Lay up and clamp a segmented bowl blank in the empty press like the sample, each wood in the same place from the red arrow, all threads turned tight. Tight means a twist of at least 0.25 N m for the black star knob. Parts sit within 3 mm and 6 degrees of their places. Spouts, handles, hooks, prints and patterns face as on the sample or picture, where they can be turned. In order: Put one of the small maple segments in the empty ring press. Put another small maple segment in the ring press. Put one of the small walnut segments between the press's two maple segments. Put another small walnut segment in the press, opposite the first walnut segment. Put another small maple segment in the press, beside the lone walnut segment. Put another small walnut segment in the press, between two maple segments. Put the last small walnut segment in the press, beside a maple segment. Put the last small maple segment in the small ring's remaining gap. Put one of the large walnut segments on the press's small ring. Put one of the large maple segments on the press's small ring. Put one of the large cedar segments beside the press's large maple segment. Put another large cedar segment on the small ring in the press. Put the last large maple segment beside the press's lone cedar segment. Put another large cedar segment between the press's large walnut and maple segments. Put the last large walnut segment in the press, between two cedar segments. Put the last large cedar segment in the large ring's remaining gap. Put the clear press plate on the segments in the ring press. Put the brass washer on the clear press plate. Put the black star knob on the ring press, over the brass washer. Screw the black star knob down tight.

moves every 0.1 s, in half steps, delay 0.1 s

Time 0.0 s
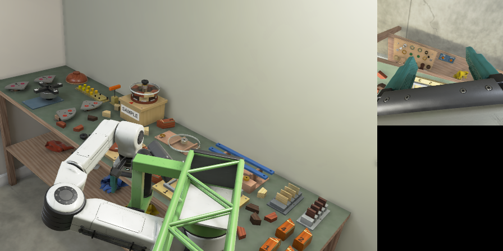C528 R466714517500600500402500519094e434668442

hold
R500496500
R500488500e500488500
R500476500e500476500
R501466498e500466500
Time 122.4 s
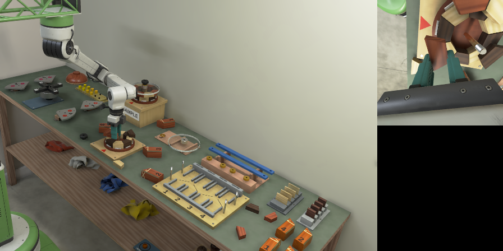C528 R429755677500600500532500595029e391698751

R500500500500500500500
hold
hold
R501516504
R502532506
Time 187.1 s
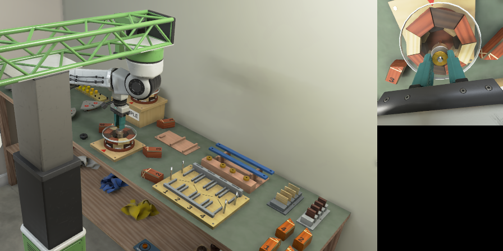C528 R431749694500600501427500568029e383660634

hold
R500508500
R500516500
R500518500
R500514500500500500515
R500510500
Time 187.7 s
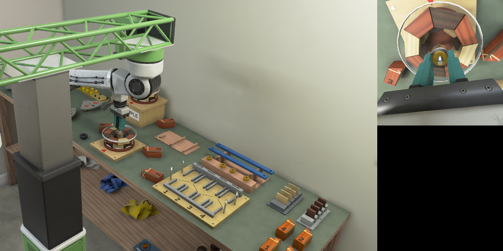C528 R431752694500600501427500568029e384661634

hold
hold
hold
hold
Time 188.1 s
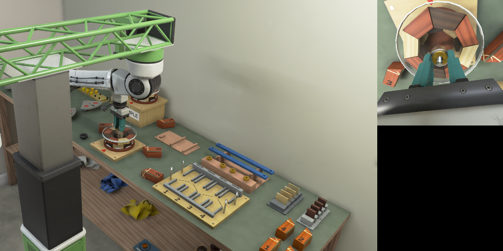C528 R431753694500600501427500568034e384662634

hold
hold
hold
hold
R500482500500500500512
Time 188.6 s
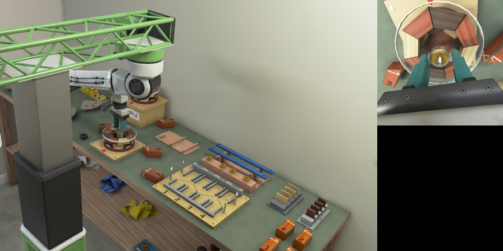C528 R431753694500600501427500568044e384662634

R497466499500496500500
R476456504500480500500e490472490
R452456511500460500500e488474482
R428472518500444500500e487488475
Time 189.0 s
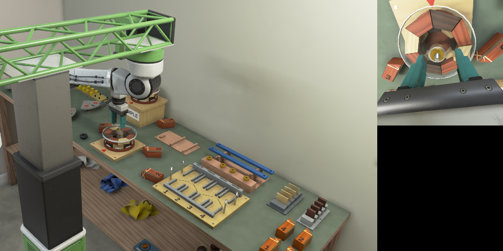C528 R428746695500600501421500561056e383659633

R413494521499436498500e490502475
R405508524500432500500
R405512524500432500500
R407516523500432500500
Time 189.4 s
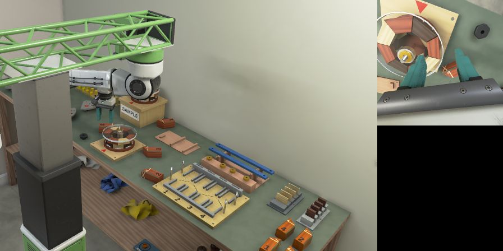C528 R409745700500600500402500518056e381658628

R407524523500432500500
R410534521501432502500e507522507
R419542519501434502500
R435550515501440502500
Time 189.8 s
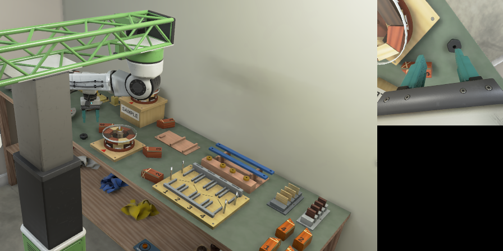C528 R390751704500600500405500468056e381663627

R455556512500448500500
R476550507500462500500
R491538504501474502500
R498520501501486502500
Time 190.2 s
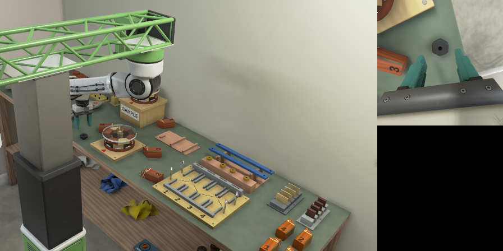C528 R381762706501600500422500437056e385671630

R500506500
hold
hold
hold
R500516500
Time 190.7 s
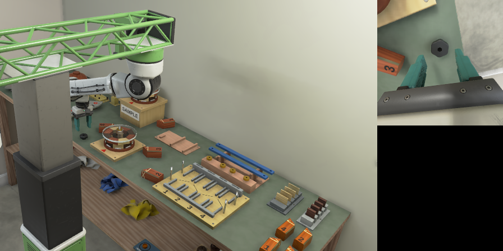C528 R381764707500600500425500434056e386673631

R500534500
R503548501500498500500e515524514
R500552500
R500544500
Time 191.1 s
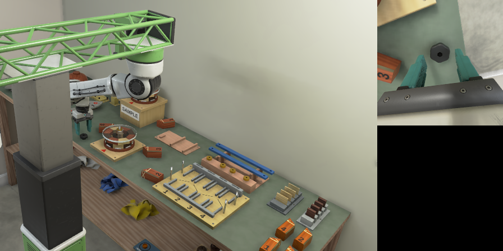C528 R381770707500600500425500434056e388676632

R500532500
R500516500
hold
hold
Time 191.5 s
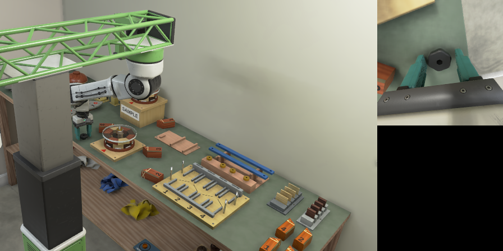C528 R381777707500600500425500434056e390680634

R500498500500500500476
hold
R500500500
hold
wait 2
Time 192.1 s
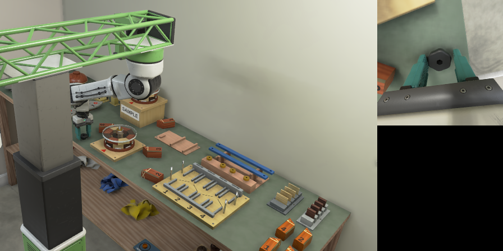C528 R381777707500600500425500434045e390680634

hold
hold
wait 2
R500484500
R502464499500494500500
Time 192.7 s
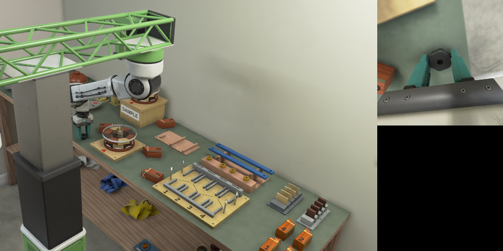C528 R381777707500600500425500434041e390680634

R506438498500478500500
R514418495500460500500e470448482
R530410491500450500500e470442477
R546412483500446500500e472448473
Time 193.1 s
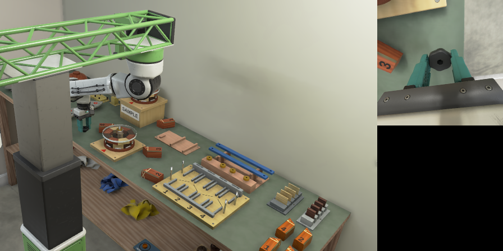C528 R383763706500600500440500420041e386673631

R564422480499444498500e479456476
R576434477499444498500e484462484
R586448473499444498500e489472488
R592458471499444498500e493484490
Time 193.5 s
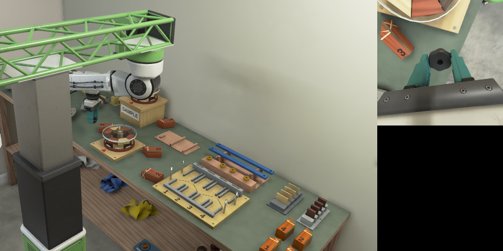C528 R397747702500600500477500403041e381663626

R594466472500444500500e497492495
R595472469500444500500e501494504
R587480472499450498500e502500506
R575490478499458498500e504508509
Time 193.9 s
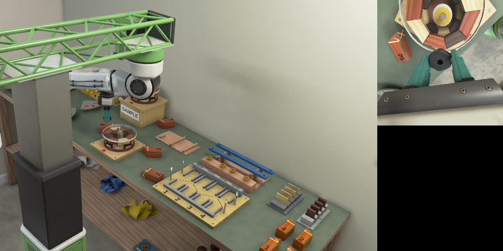C528 R417740695499600500517500401041e380660625

R553504485500468500500e505512511
R532514490500478500500
R514512495499488498500
hold
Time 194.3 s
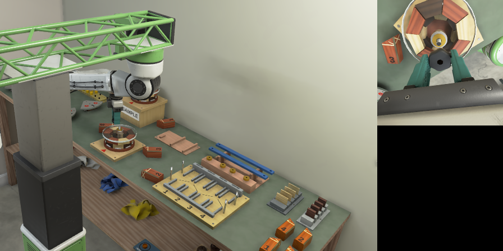C528 R427742692500600500537500407041e381663627

hold
hold
R513504505
R526508509
